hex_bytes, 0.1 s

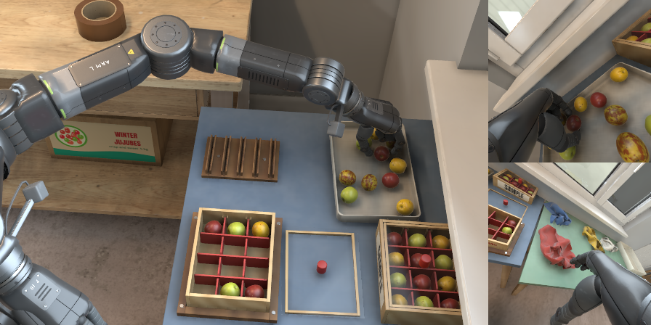R -234 847 421, 0 100 0, 90 0 -45, 96, tips 15 -12 123, 21 106 124, 4 106 125, -13 107 122, -28 104 102. L 289 1002 904, 17 98 2, -98 17 7, 21, tips 15 -22 124, 15 -72 126, 6 -43 74, -10 -40 66, -21 -39 59. Camera 1034, 0 76 66, 100 0 0

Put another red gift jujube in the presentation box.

800800800800800800000800800800800800800800800800800800800800800800800800800800800800CB88017EE800801821801800800800800800800800800800
